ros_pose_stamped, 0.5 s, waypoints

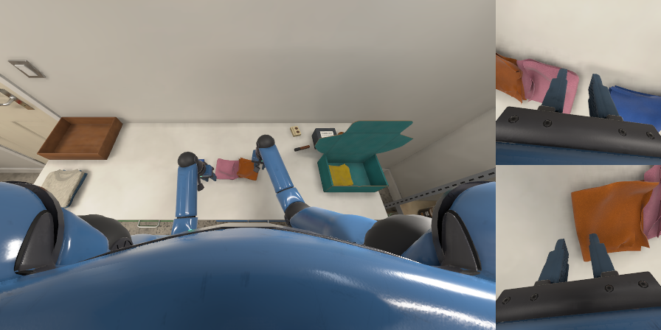R 501 -63 63, 2 6 -100, 17 98 6, 33. L 424 193 73, 7 -21 -98, 1 98 -21, 34. Base. Head 0 63. Camera 93 -1 872, 46 0 -89, 0 -100 0
right_pose: {position: {x: 0.5010, y: -0.0635, z: 0.0629}, orientation: {x: 0.084, y: 0.996, z: 0.028, w: 0.006}}
right_gripper: {position: 0.0328}
left_pose: {position: {x: 0.4238, y: 0.1930, z: 0.0730}, orientation: {x: 0.001, y: 0.994, z: -0.103, w: 0.034}}
left_gripper: {position: 0.0336}
base: {forward: 0.0000, left: 0.0000, turn_left: 0.000}
head: {pan: 0.000, tilt: 1.098}

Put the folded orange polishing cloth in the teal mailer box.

right_pose: {position: {x: 0.5027, y: -0.0666, z: 0.0179}, orientation: {x: 0.094, y: 0.995, z: 0.035, w: 0.003}}
right_gripper: {position: 0.0363}
left_pose: {position: {x: 0.4240, y: 0.1932, z: 0.0729}, orientation: {x: 0.001, y: 0.994, z: -0.104, w: 0.034}}
base: {forward: 0.0003, left: 0.0009, turn_left: 0.000}
